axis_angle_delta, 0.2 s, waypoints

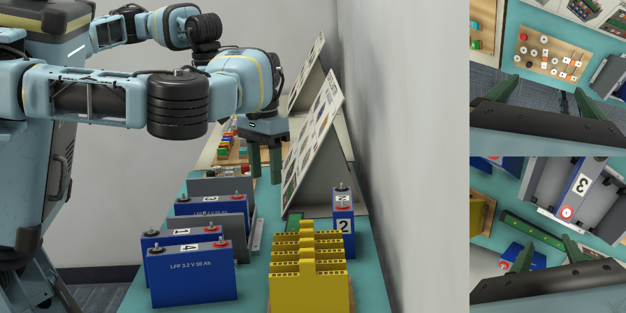R 486 -71 151, -1 0 -100, -55 83 0, 56. L 375 333 204, 0 1 -100, 0 -100 -1, 110. Base. Camera 440 -1474 572, -1 97 -26, 100 -1 -9

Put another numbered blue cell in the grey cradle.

right position: 8.9 -1.8 -0.3; rotation: 0.01 -0.01 1.00 30.8
left position: 0.0 0.0 0.1; rotation: -0.87 -0.36 0.35 0.4
base: 0.0 0.0 0.0
